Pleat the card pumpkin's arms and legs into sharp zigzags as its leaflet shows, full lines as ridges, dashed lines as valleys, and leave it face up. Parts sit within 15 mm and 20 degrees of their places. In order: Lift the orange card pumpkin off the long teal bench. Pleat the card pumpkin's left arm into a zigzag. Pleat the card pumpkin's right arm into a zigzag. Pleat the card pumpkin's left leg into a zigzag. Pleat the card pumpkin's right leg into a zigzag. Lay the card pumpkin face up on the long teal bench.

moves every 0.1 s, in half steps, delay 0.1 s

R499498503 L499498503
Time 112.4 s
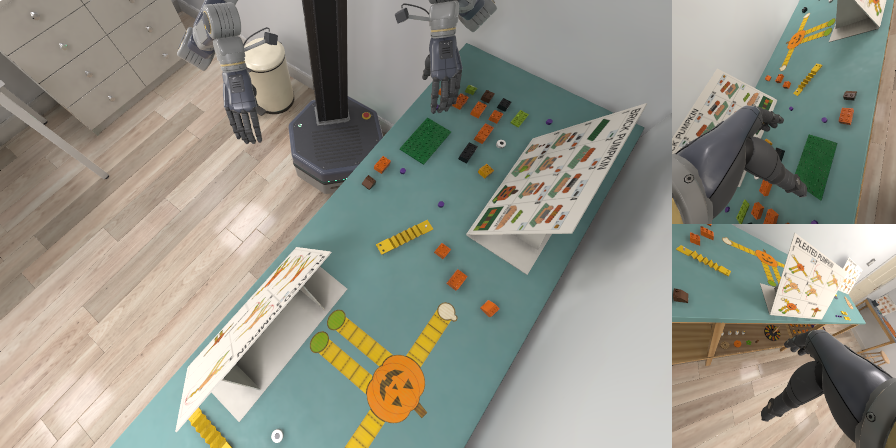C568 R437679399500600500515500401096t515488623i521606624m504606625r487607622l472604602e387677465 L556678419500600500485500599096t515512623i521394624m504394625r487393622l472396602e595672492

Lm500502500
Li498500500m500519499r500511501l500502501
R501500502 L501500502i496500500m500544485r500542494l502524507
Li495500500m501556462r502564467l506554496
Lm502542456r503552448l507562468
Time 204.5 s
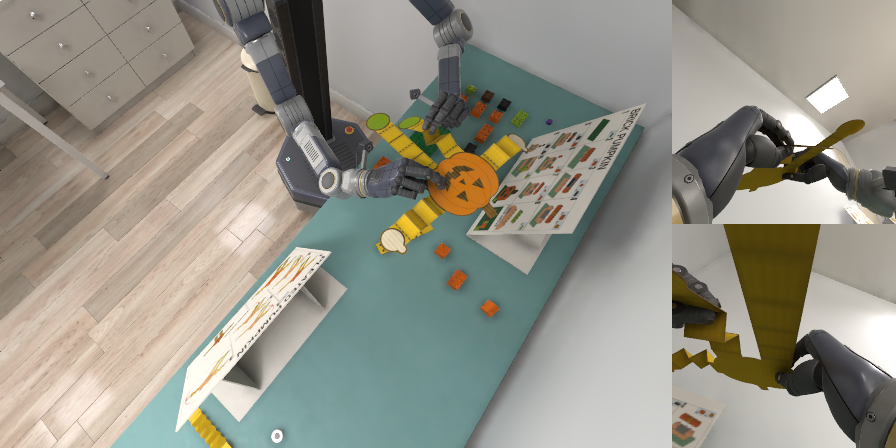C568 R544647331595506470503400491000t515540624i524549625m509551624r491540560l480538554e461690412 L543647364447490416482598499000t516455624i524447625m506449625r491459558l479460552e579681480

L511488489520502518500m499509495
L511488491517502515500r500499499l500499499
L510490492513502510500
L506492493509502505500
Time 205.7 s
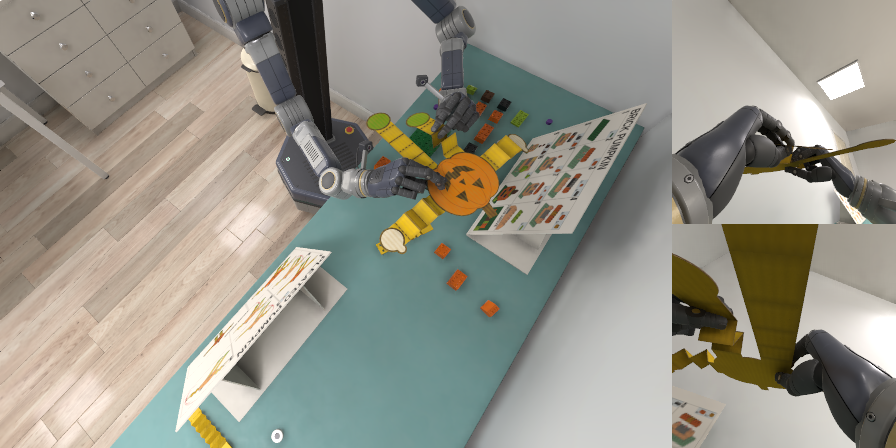C568 R544647331595506470503400491000t515540624i524549625m509551624r491540560l480538554e461690412 L546645361446496416471595514000t515455624i524446625m505448625r490458556l478459551e581680481

L489510509486498488500t500502500i500497500m500497500
L489512509486496486500t499503499i500496499m500496499
L489510511483496485500t499509500i501491500m500491500r500501502l500501501
L489510511480496482500t499514500i500490500m500490500l501503503
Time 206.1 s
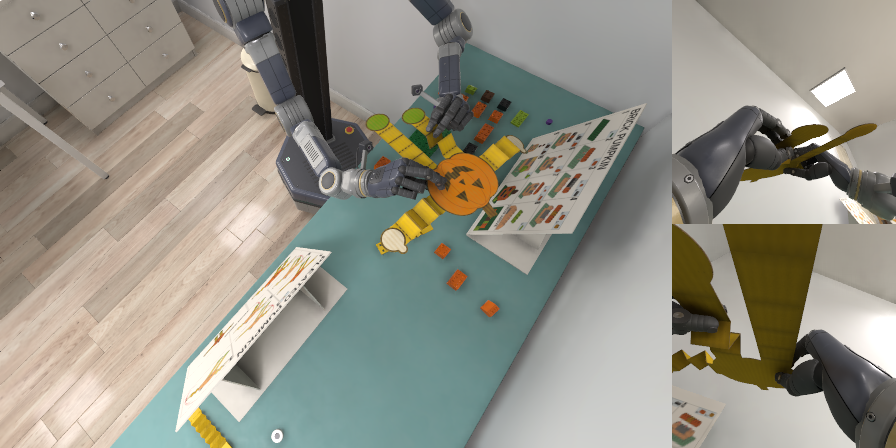C568 R544647331595506470503400491000t515540624i524549625m509551624r491540560l480538554e461690412 L544648363447492415478597504000t516458624i524444625m505446625r490458556l478459551e579681481

L489510509476496480500i499493500m501492500r500501506l500502505
L489510509476496480500t500506500i499498500m501496500
L490508508476496480500l500500502
L489508511474496480500r500500502l501500502e501490476
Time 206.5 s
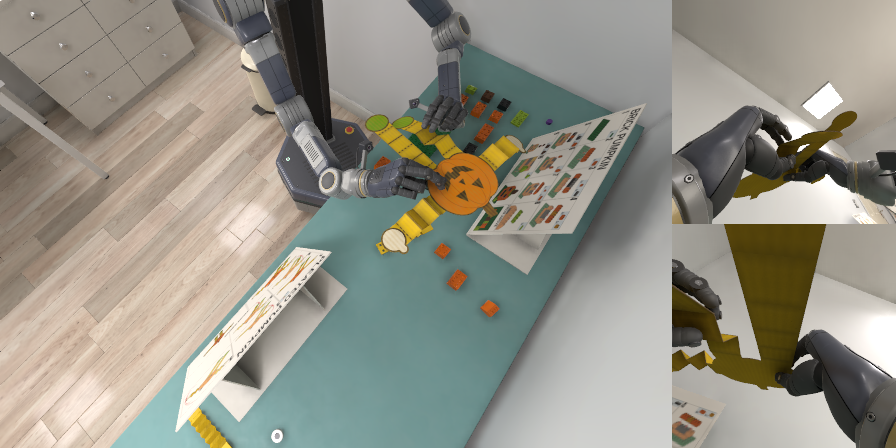C568 R544647331595506470503400491000t515540624i524549625m509551624r491540560l480538554e461690412 L542650365449485415492599488021t515471624i524435625m506436625r490459561l478461555e578681478

L488510514476496480500r500500502e500490478
L483512516479496481500r500500502
L480514519480498482500r500500502l500500502
L475518523480498484500r500500502
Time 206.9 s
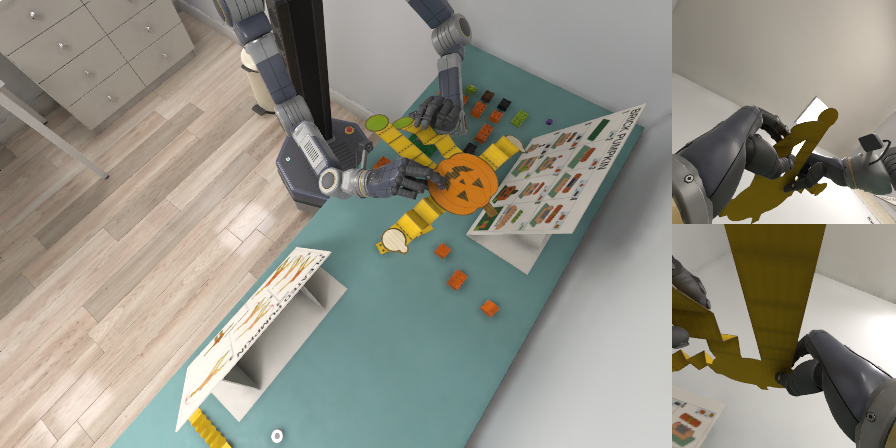C568 R544647331595506470503400491000t515540624i524549625m509551624r491540560l480538554e461690412 L539652368448477417509594468020t515471624i524435625m506436625r490459564l479461557e578680475

L472520527483498485500
L473520529486498486500l500500501
L476516525487498490500
L484510518491498493500
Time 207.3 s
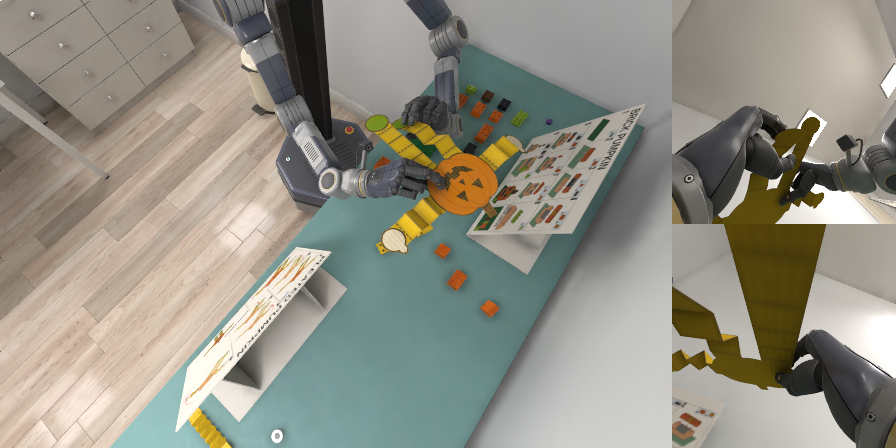C568 R544647331595506470503400491000t515540624i524549625m509551624r491540560l480538554e461690412 L534657373447473419520588457020t515471624i524435625m506436625r490459566l478461559e576682476

L490504508
L497500503
hold
hold
L498486505506502504500t500496500i500503500m500503500
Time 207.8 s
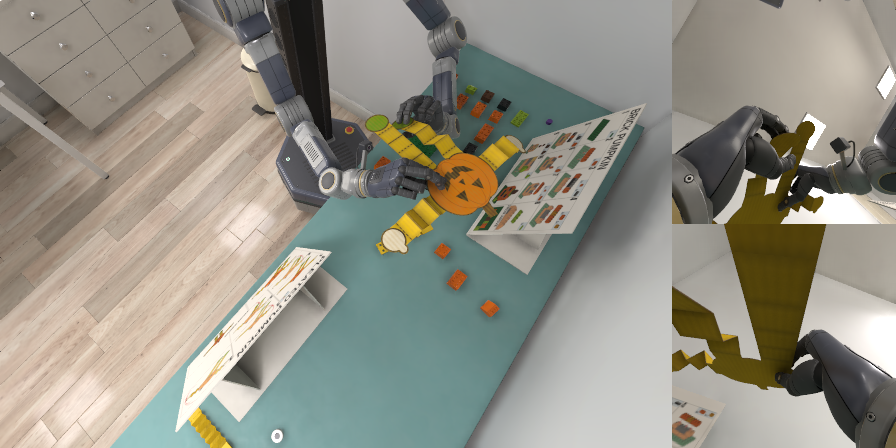C568 R544647331595506470503400491000t515540624i524549625m509551624r491540560l480538554e461690412 L532658375447472420522587455020t515471624i524435625m506436625r490459566l478461559e575683476

L497476508513504510500i500504500m500504500
L499482507t500496500i500504500
L500494504503500503500t500496500i500504500m500504500
L499498503i500504500m500504500
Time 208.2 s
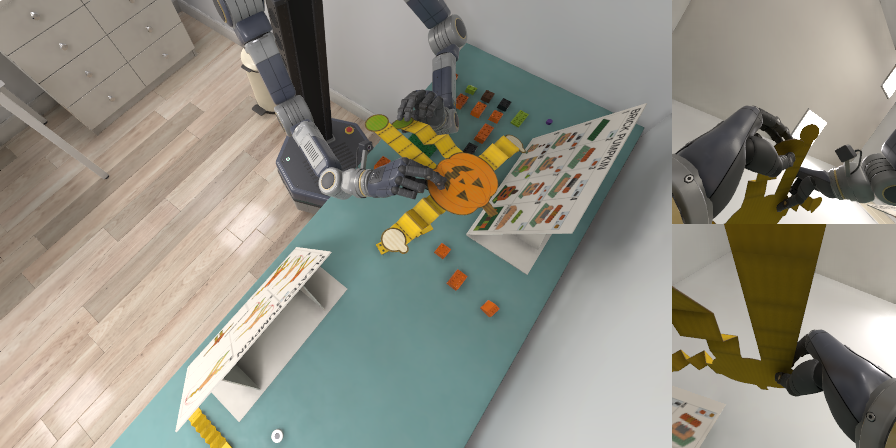C568 R544647331595506470503400491000t515540624i524549625m509551624r491540560l480538554e461690412 L532655375447474419517590460013t515467624i524439625m506440625r490459566l478461559e576684479

Lt500496500i500505500m500504500
Lt500496500i500505500m500504500
Lt500496500i500505500m500504500
Lt500496500i500505500m500504500
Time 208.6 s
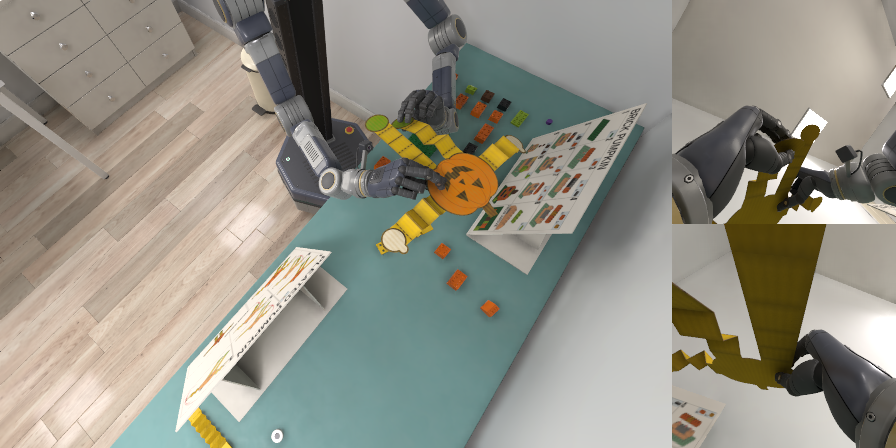C568 R544647331595506470503400491000t515540624i524549625m509551624r491540560l480538554e461690412 L532655375447474419517590460004t515463624i524444625m506444625r490459566l478461559e576684479

L500498500t500496500i500504500m500504500
L510496487497500499500t500500499i500501500m501500500
L522494476t501488495i498506497m500505497r500500499l501499499
L525492472503500501500t503476489i497511495m499510494r500500497l501500497
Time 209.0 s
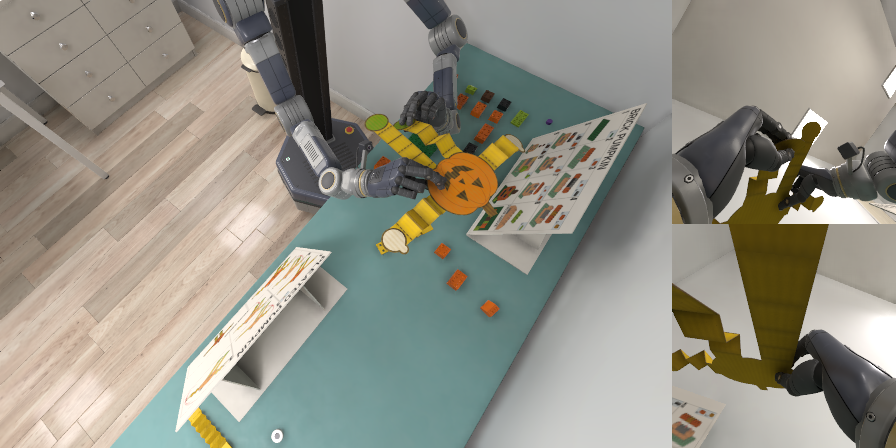C568 R544647331595506470503400491000t515540624i524549625m509551624r491540560l480538554e461690412 L534654374447473419517590459000t515462624i524448626m506447625r490459566l478461559e576683478

L522490476509502507500t504468484i496515492m498514491
L518486482517502515500t504470485r500500497l501500497e508490492
L515486485521502519500m498514492r500500497l501499497
L513486490524504520500t503470484i493511494
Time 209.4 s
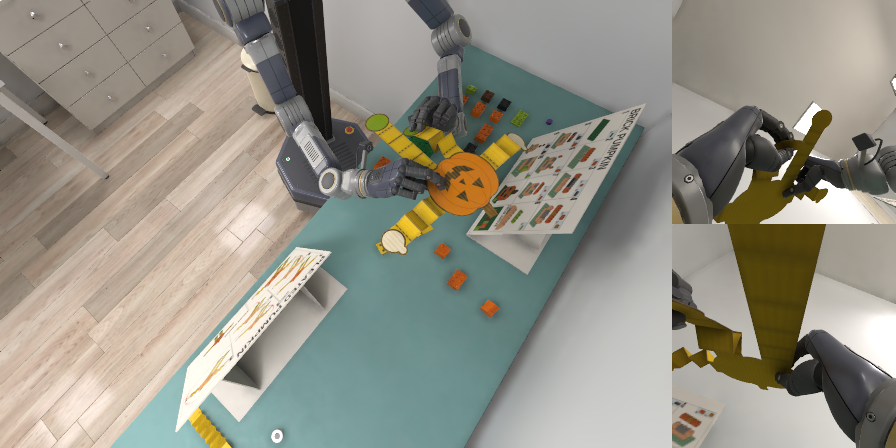C568 R544647331595506470503400491000t515540624i524549625m509551624r491540560l480538554e461690412 L539652368448477418510594467000t516459624i527451624m509448624r490460562l479461556e577680474

L510486492526504522500i493511495r500500497l500500498
L508488492526504522500t504470485r500500497l500500498
L508488492526504522500i494513494l500500498
L510488492526504522500
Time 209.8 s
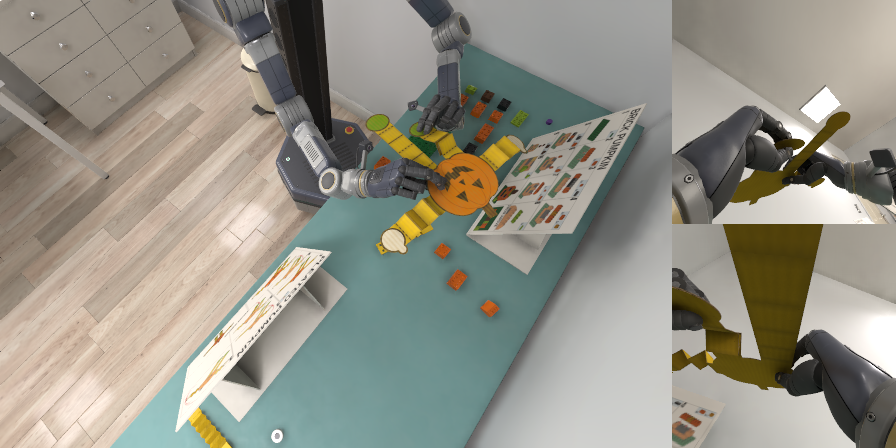C568 R544647331595506470503400491000t515540624i524549625m509551624r491540560l480538554e461690412 L541650366448484416493599486000t516459623i524449625m508448624r490460559l479460553e578681478

L510488492526506522500i496515493r499499498l500499499
L511488489527506523500i499517492l500499499
L511488489526504522500
L512488488526504522500
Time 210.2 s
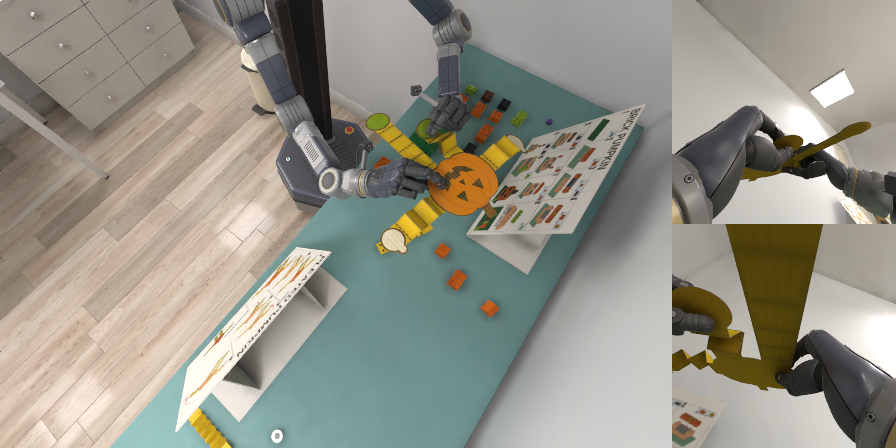C568 R544647331595506470503400491000t515540624i524549625m509551624r491540560l480538554e461690412 L544648363446493416476597507000t516458623i519448625m507449624r490459557l479459552e579681481

L514490486526504522500r500498499l500499499
L512494486526504520500
L510498487523504519500
L509502490520502516500
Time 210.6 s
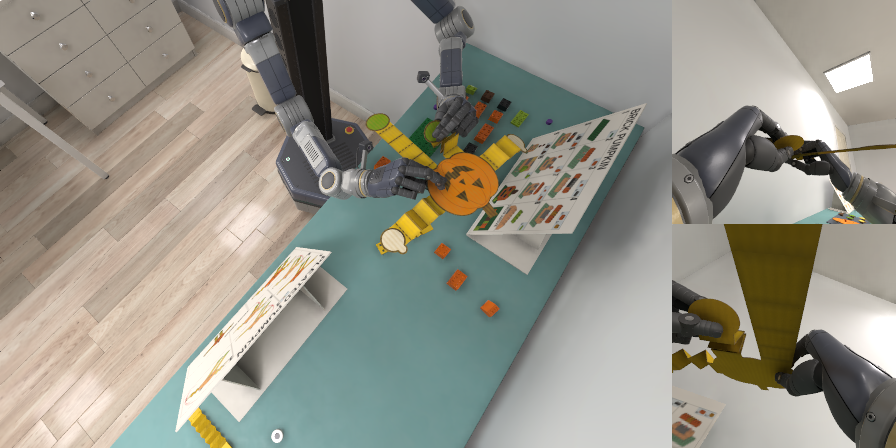C568 R544647331595506470503400491000t515540624i524549625m509551624r491540560l480538554e461690412 L547647360444500417462588526000t516458623i520448625m508449624r490457556l478458551e581680483

L507504491516502513500t502471485
hold
hold
L498500501500500500500
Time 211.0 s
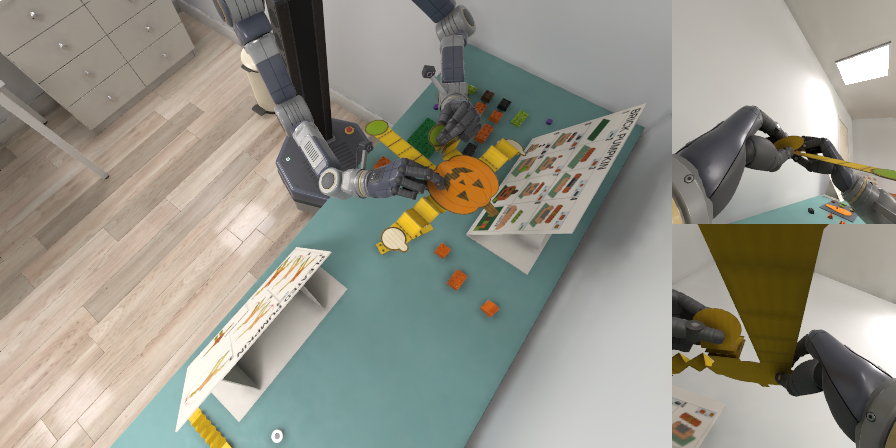C568 R544647331595506470503400491000t514540624i524548625m509552624r491540560l480538554e461690412 L548648358443503418455583535000t516458623i520448625m508449624r490457556l478458551e581680483

hold
hold
hold
hold
Lt501472485m497514491
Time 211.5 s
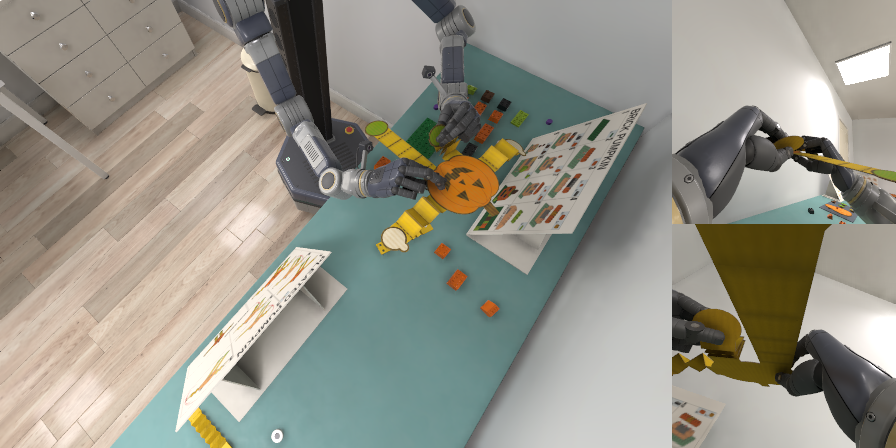C568 R544647331595506470503400491000t514540624i524548625m509552624r491540560l480538554e461690412 L548648358443503418455582535000t516458623i520448625m508449624r490457556l478458551e581680483

hold
hold
hold
Lm498513493
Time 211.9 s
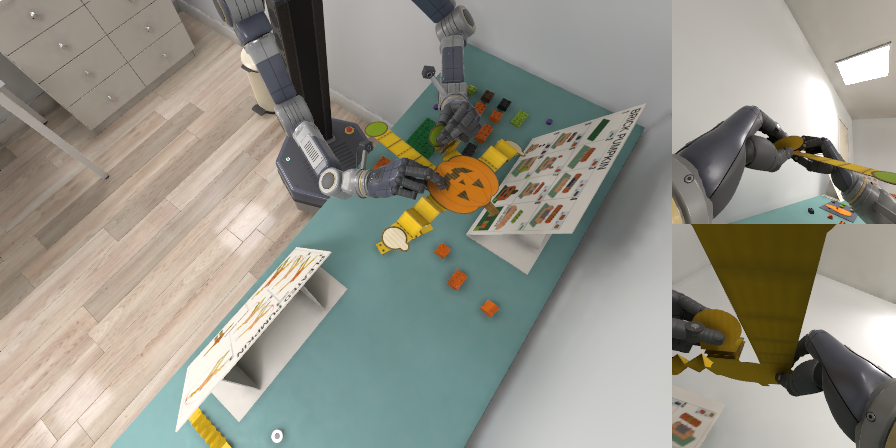C568 R544647331595506470503400491000t514540624i523548625m509552624r491540560l480538554e461690412 L548648358443503418455582535000t515458623i520448625m507449624r490457556l478458551e581680483

hold
hold
Lm497515490
hold
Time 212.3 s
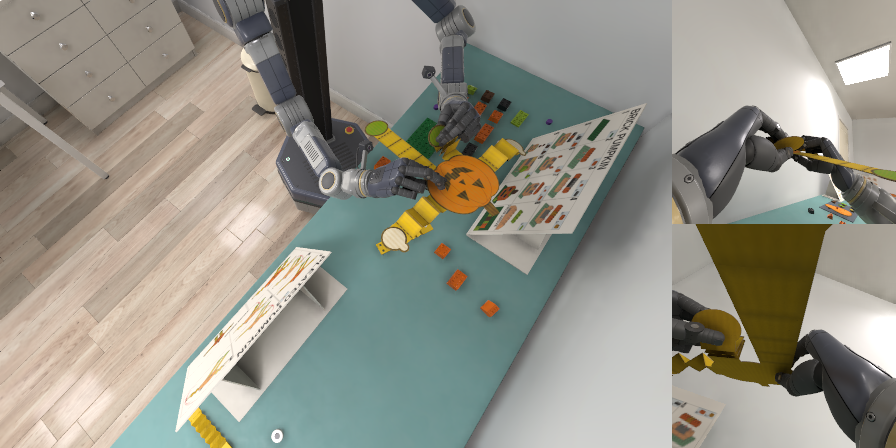C568 R544647331595506470503400491000t514540624i524548625m509552624r491540560l480538554e461690412 L548648358443503418455582535000t515459623i520448625m508449624r490457556l478458551e581680483

hold
Lt501472485m500512493
Lm500511494
Lm501510495
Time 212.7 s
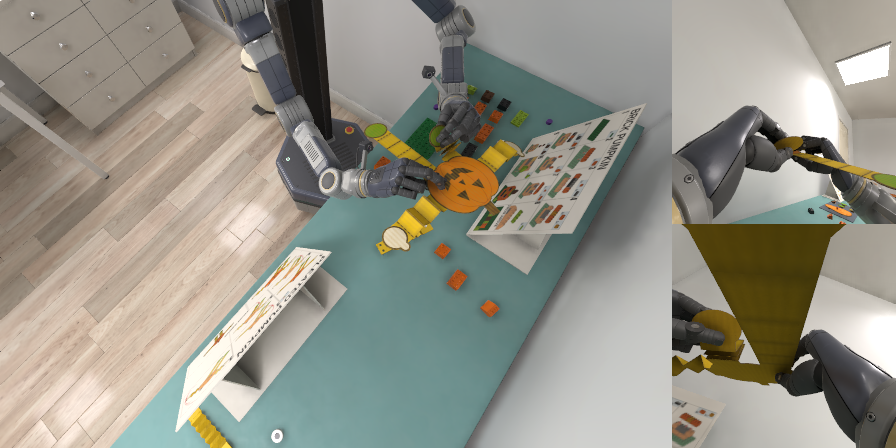C568 R544647331595506470503400491000t514540624i523548625m509552624r491540560l480538554e461690412 L548648358443503418455582535000t514459623i520448625m504449624r490457556l478458551e581680483

Lm504506497
hold
Lt501472486m502509495
Lm500513493
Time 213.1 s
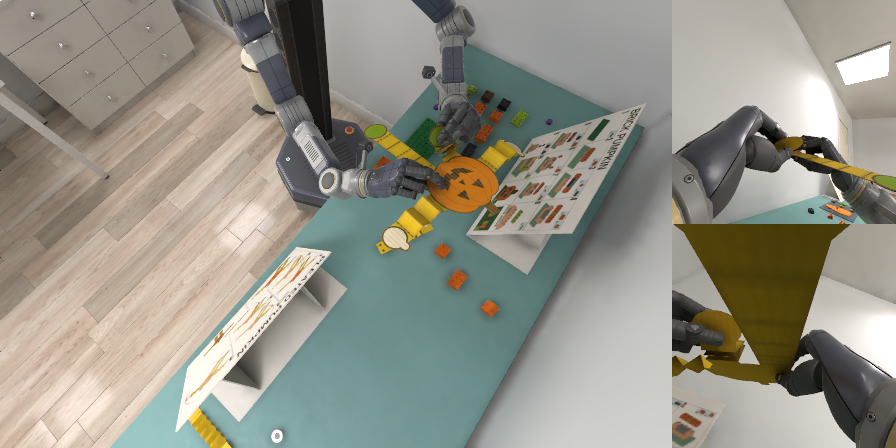C568 R544647331595506470503400491000t514540624i523548625m509552624r491540560l480538554e461690412 L548648358443503418455582535000t515458623i520448625m505448624r490457556l478458551e581680483

hold
Lt500472486m501511494
Lm503507496
hold
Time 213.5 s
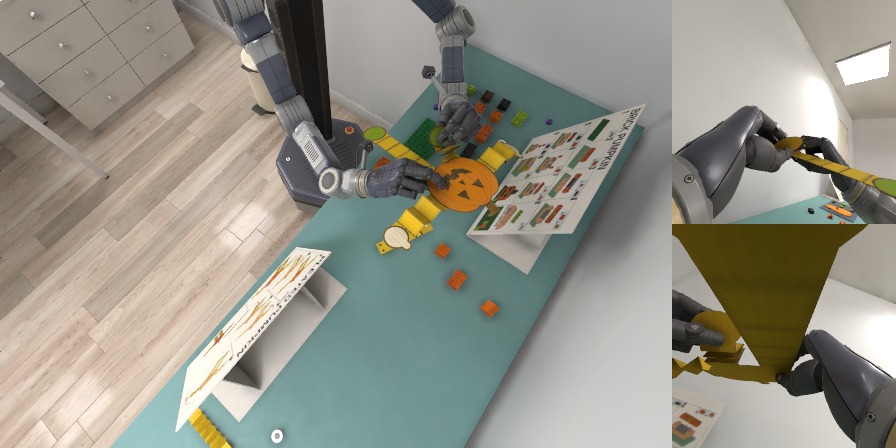C568 R544647331595506470503400491000t514540624i523547625m509552624r491540560l480538554e461690412 L548648358443503418455582535000t514459623i520448625m503450624r490457556l478458551e581680483

Lm499512493
hold
hold
Lt499471485i499515492m496515490
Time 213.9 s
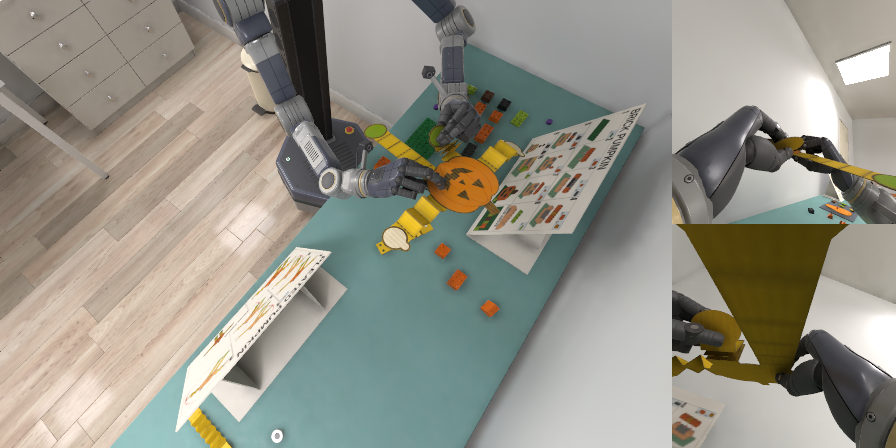C568 R544647331595506470503400491000t514540624i523548625m509552624r491540560l480538554e461690412 L548648358443503418455582535000t515459623i520448625m508449624r490457556l478458551e581680483

L495498504499500498500t499477489i500512494m496513492
L489498511490498491500t499492497i499504498m499504498
L484500518478496483500t501500500i495498501m501499500e497502499
L479502522473496477500t501501500i497497501m501498500e497502497
